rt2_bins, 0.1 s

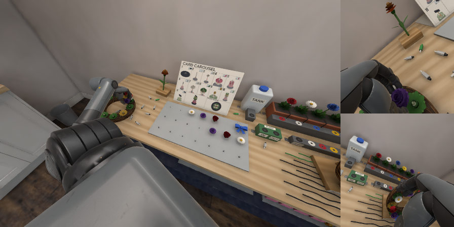R 520 -311 419, 0 0 -100, 100 0 0, 96, tips 17 -13 122, 29 106 123, 6 107 125, -18 107 121. L 300 685 99, 0 0 -100, -95 -33 0, 35, tips 16 -22 123, 26 -73 125, 6 -74 124, -13 -42 57. Base. Head 45 50. Camera 105 55 649, 46 46 -77, 71 -71 0

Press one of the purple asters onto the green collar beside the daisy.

0 128 128 128 128 128 128 0 128 128 128 128 128 128 128 128 128 128 128 128 128 128 128 128 128 128 199 128 128 128 128 128 128 128 128 128 128 128 128 128 128 128 128 128
